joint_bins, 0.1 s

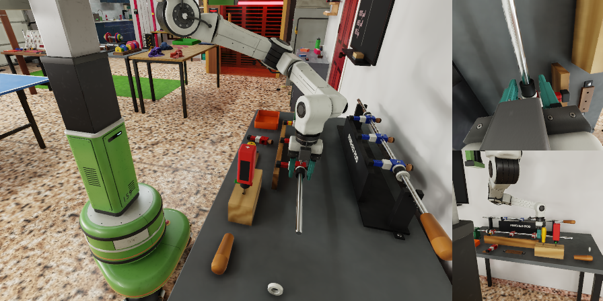R joints -41 71 107 95 -69 -76 31, 753 -84 897, 0 0 -100, -100 0 0, 45. Torso joints 544. Base. Camera 693 -782 1366, -23 83 -50, 96 26 0

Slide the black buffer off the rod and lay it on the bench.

128 128 128 128 128 128 128 49 128 128 128 128
